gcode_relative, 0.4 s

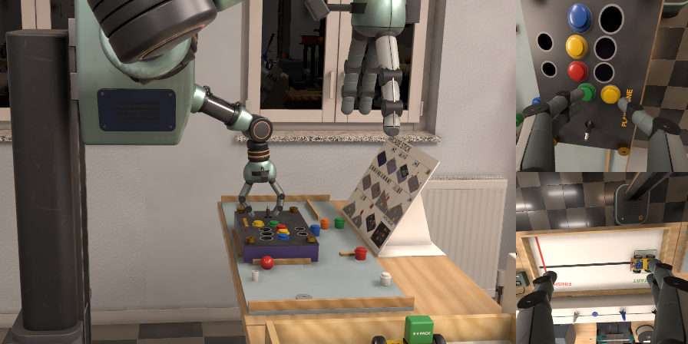R 330 -399 534, 0 0 -100, 0 100 0, 126, tips 0 -75 146, 12 74 147, -12 74 147. L 342 638 101, 10 1 -100, -100 0 -10, 49, tips 0 32 145, 12 -32 146, -12 -36 147. Base. Camera 102 -1175 649, 12 97 -23, 99 -12 2

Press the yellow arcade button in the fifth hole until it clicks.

T1 G91 G1 X0.1 Y-0.2 Z-0.1
T2 G91 G1 X13.0 Y0.5 Z-12.3 A-0.1 B-3.0 C0.0 S45.7
T2 M100 (index) 0.0 1.0 0.0
T2 M100 (middle) 0.0 3.1 -0.5
